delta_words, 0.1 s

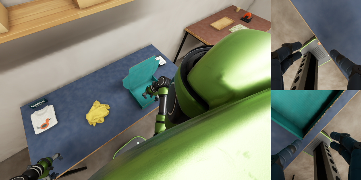R 123 801 379, 5 100 -2, 99 -5 -16, 60, tips 0 -39 146, 12 38 147, -12 38 147. L -459 803 -68, 2 100 -5, 10 4 99, 59, tips 0 39 145, 12 -38 147, -12 -38 147. Base. Head -38 60. Camera 977, 0 87 49, 100 0 0

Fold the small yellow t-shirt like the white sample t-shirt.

R right 1 tipaway 0 open 1t500499499i500500500m500500500 L right 1 tipaway 0 open 1t500500500i500499500m500499500 B514531484
